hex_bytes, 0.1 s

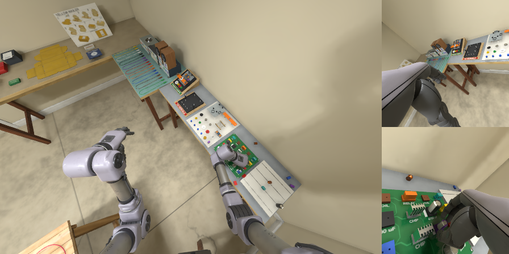R 333 884 172, 18 98 -2, 96 -18 -24, 25, tips 14 28 124, 22 69 125, 5 68 125, -12 42 61, -27 39 55. L -290 556 178, -7 100 6, -5 5 -100, 96, tips 15 12 123, 26 -105 124, 5 -106 125, -16 -106 122, -40 -102 103. Base. Head -6 64. Camera 930, 0 90 43, 100 0 0

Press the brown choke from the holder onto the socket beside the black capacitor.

8018107A9800800800BF78008008008037E980280080080080080080080080280C800800800800800800000800800800800800800800800800800800800800800800800800800800800
